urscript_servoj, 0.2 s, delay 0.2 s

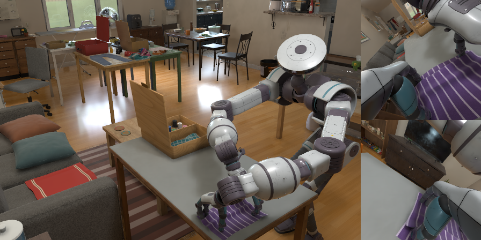R joints 118 -5 -85 61 104 -61 -42, 737 367 20, 0 1 -100, -21 98 1, 79, tips 21 8 153, 30 108 155, 6 107 154. L joints 121 43 -87 48 124 -77 -79, 921 391 20, 1 0 -100, -20 98 0, 78, tips 21 -7 153, 30 -106 154, 5 -106 154. Torso joints 263. Base. Camera 1440 1294 915, -36 -84 -40, -91 41 -3
servoj([2.0677, -0.0902, -1.4845, 1.0723, 1.8083, -1.0688, -0.7297]) # right
rq_move(85) # right
set_thumb([0.021, 0.008, 0.153]) # right
set_index([0.030, 0.108, 0.155]) # right
set_middle([0.006, 0.107, 0.154]) # right
servoj([2.1133, 0.7498, -1.5174, 0.8370, 2.1621, -1.3397, -1.3846]) # left
rq_move(88) # left
set_thumb([0.021, -0.007, 0.153]) # left
set_index([0.030, -0.106, 0.154]) # left
set_middle([0.005, -0.106, 0.154]) # left
set_torso([0.263])
set_base([0.000, 0.000, 0.0000])

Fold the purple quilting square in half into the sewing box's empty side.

servoj([2.0663, -0.0927, -1.4868, 1.0680, 1.8073, -1.0693, -0.7310]) # right
rq_move(83) # right
set_thumb([0.021, 0.010, 0.153]) # right
set_index([0.030, 0.107, 0.155]) # right
servoj([2.1116, 0.7483, -1.5184, 0.8344, 2.1611, -1.3391, -1.3854]) # left
rq_move(72) # left
set_index([0.030, -0.113, 0.154]) # left
set_middle([0.007, -0.111, 0.154]) # left
set_base([0.000, 0.000, -0.0002])
